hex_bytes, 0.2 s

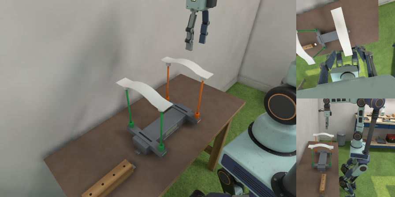R 176 276 700, 1 100 -1, 71 0 71, 78. Base. Camera 704, -2 62 79, 100 4 0

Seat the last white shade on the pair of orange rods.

done
